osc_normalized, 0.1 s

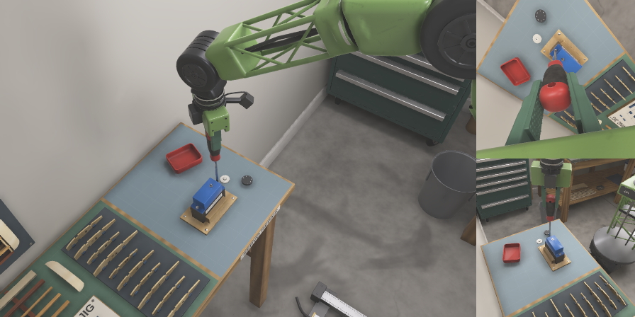R 907 -52 1097, -1 0 -100, -69 72 0, 31. Base. Camera 599 541 1886, 24 -57 -79, -93 -37 -1

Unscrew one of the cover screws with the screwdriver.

[-0.002, 0.005, -0.002, 0.000, 0.000, 0.000, 1.00, 0.000, 0.000, 0.000]
